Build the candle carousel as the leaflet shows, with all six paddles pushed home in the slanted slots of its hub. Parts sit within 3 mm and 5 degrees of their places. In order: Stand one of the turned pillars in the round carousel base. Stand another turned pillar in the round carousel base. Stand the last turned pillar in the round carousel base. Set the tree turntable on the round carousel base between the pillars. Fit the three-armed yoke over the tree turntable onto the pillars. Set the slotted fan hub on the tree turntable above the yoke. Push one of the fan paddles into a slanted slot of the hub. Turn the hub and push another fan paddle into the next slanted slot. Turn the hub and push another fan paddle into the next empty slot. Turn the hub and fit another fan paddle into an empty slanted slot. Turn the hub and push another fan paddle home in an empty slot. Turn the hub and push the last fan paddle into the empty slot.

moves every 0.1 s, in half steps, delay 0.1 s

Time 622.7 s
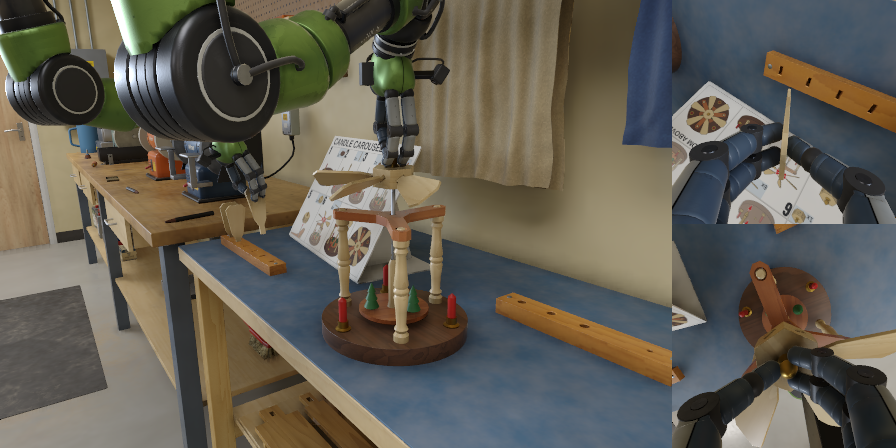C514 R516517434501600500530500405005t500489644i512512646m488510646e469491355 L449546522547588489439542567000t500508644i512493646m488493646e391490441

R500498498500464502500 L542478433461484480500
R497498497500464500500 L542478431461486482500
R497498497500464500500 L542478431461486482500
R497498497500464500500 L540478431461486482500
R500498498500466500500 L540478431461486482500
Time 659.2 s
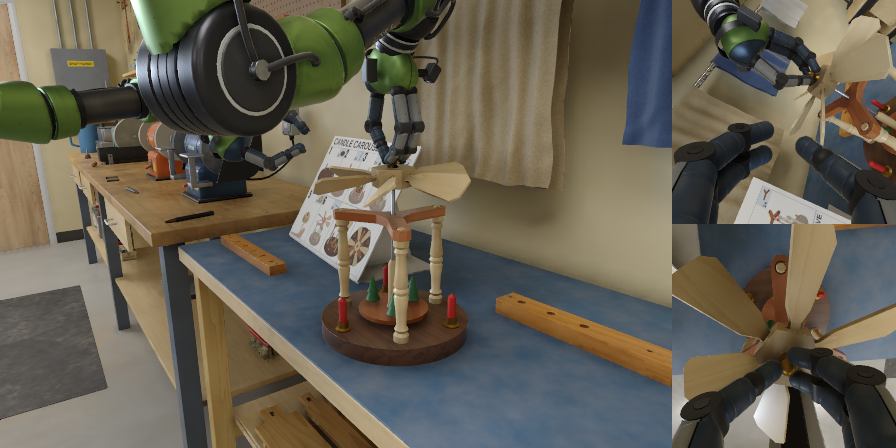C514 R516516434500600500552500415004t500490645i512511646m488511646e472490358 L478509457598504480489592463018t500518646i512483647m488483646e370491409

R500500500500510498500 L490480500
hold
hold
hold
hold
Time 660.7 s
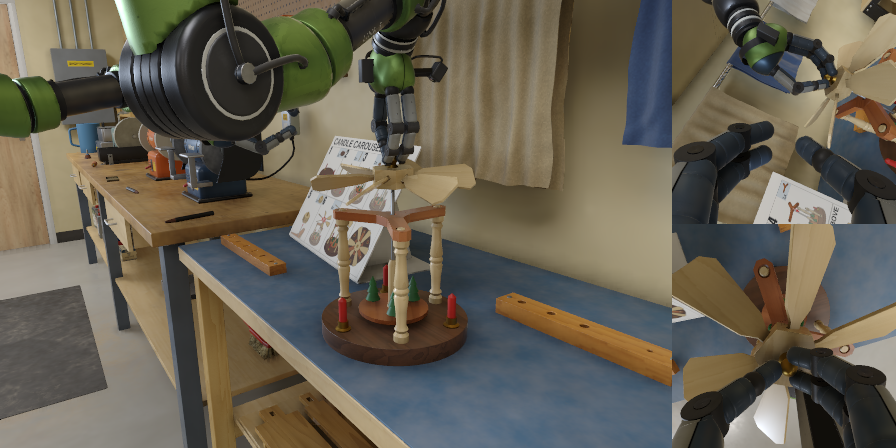C514 R516516434501600500532500405004t500490645i512511646m488511646e469491356 L476504457599501485494594465018t500518646i512483647m488483646e367490405

hold
hold
hold
Rt500501500i500499500
Rt500501500i500499500m500499500
Rt500498500i500502500m500502500
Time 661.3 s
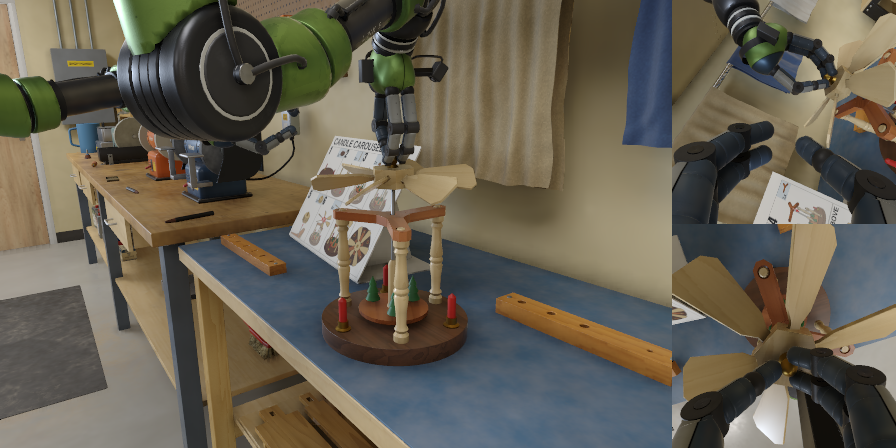C514 R516516434501600500532500405005t500490645i512511646m488511646e469491355 L476504457599502486493594465018t500518646i512483647m488483646e367490405

Rt500497500i500503500m500503500
Rt500496500i500504500m500505500
Rt500491500i500509500m500509500
Ri500509500
Rt500494500i500505500m500505500
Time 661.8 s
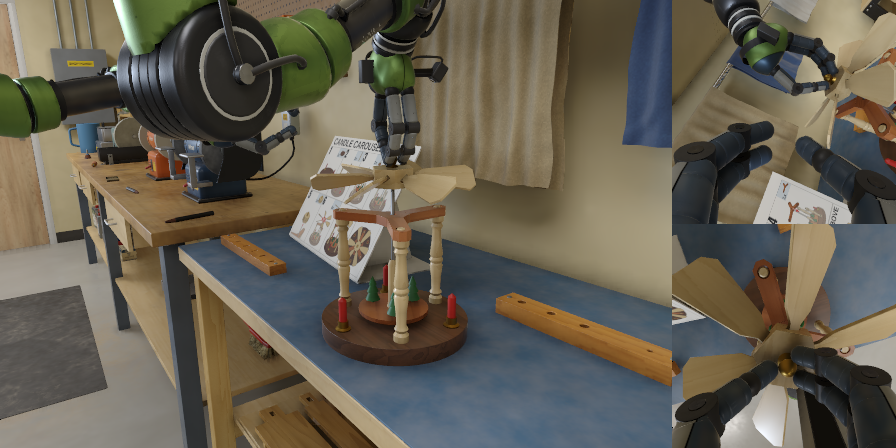C514 R516516434501600500532500405014t500485645i512516646m488516646e469491355 L476504457599502486493594465018t500518646i512483647m488483646e367490405

hold
hold
R500494498t500499500i500499501
R500486498
R498472498
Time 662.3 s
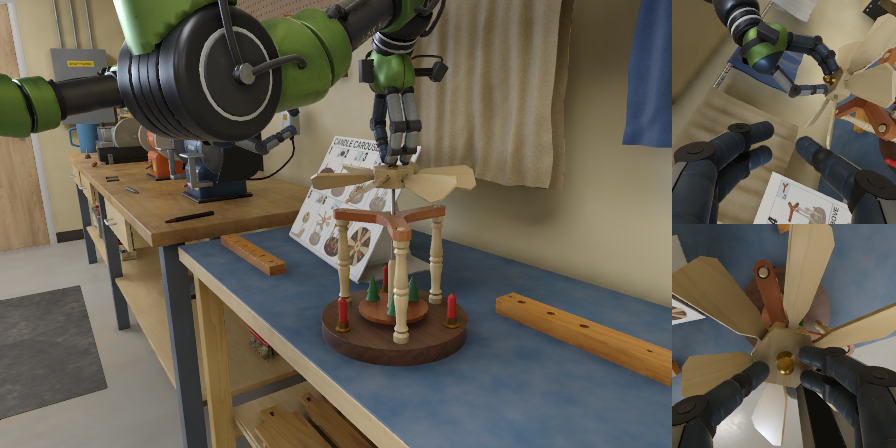C514 R516516434501600500532500405025t500479645i512521646m488521646e469491355 L476504457599502486493594465018t500518646i512483647m488483646e367490405

R498454498
R492440492505500497500
R483434479512500489500
R472432465519500483500
R463432457524500478500
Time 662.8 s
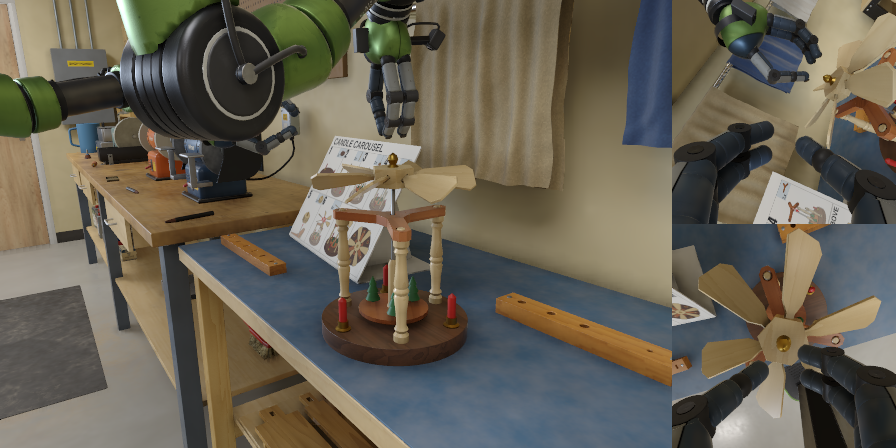C514 R514504432505600505532503405025t500478645i512520647m488521646e469491356 L476504458599502485493594465018t500518646i512483647m488483646e367490405

R464440459524500480500
R470456468519500485500
R483474481512500491500
R492488492
hold
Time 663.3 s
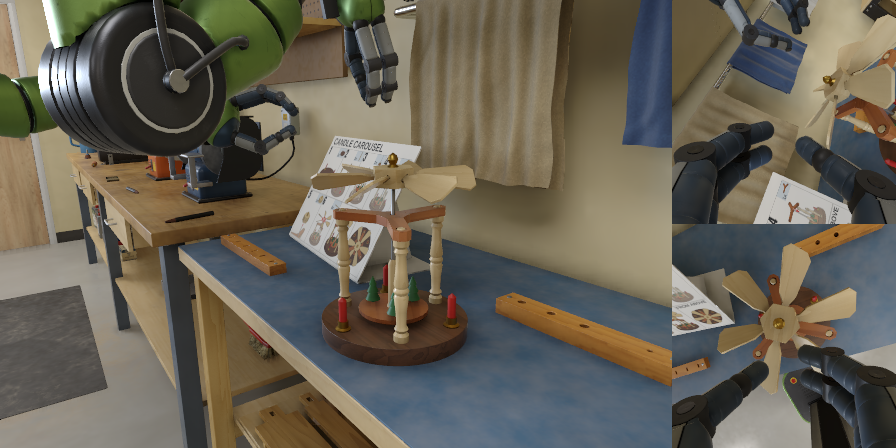C514 R508493425517597520533513406025t500478645i512520647m488521646e460492345 L476504457599501485494594466018t500518646i512483647m488483646e367490405

hold
R500500498
L497498497
hold
hold
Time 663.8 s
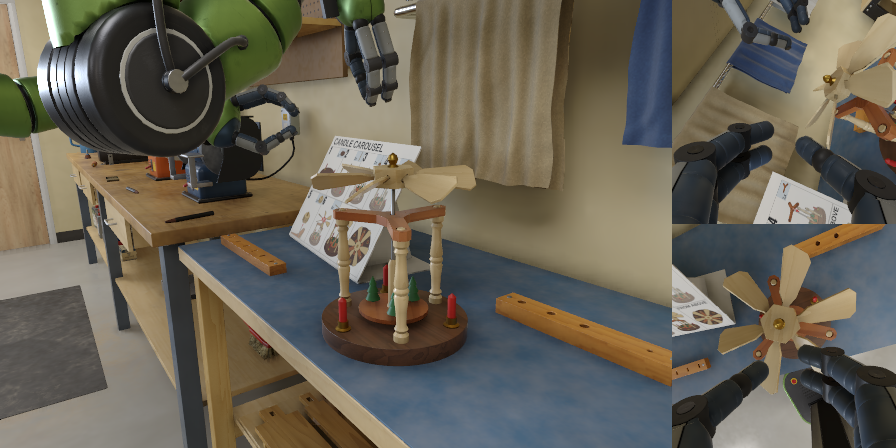C514 R509493425517596520533513406025t500478645i512520647m488521646e460492344 L476504457599502485493594465018t500518646i512483647m488483646e367490405

hold
hold
hold
hold
hold
hold
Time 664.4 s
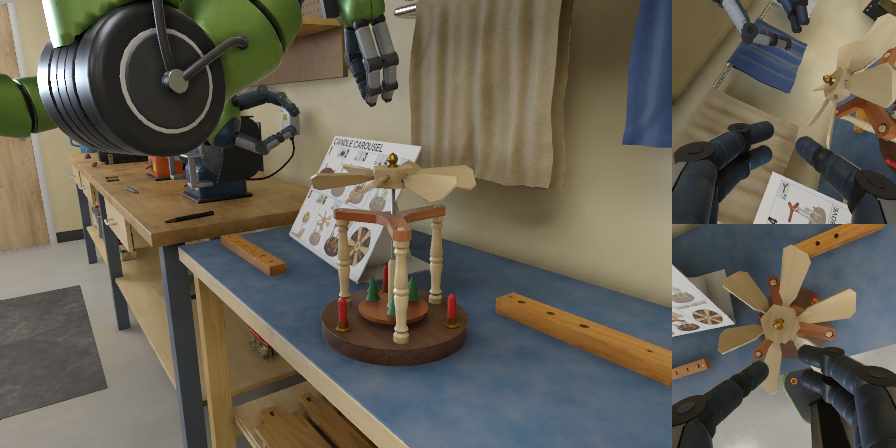C514 R509493425517597520533513406025t500478645i512520647m488521646e460492344 L476504457599502485493594465018t500518646i512483647m488483646e367490405

hold
hold
hold
hold
hold
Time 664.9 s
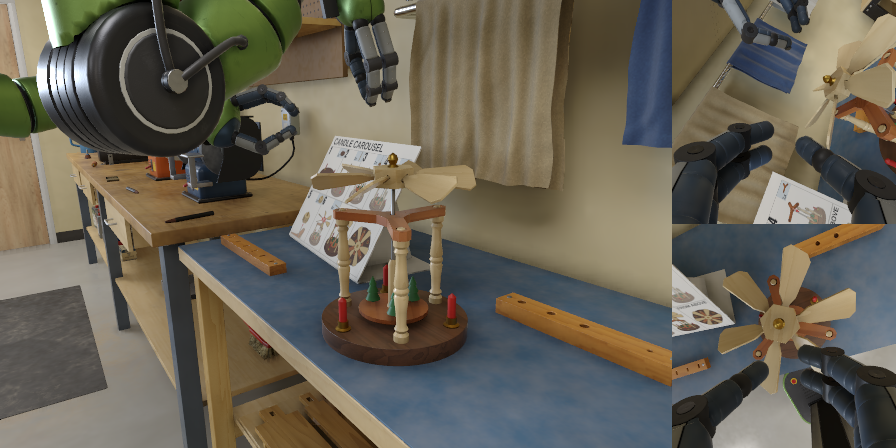C514 R509493425517597520533513406025t500478645i512520647m488521646e460492344 L476504457599502486493594465018t500518646i512483647m488483646e367490405

done
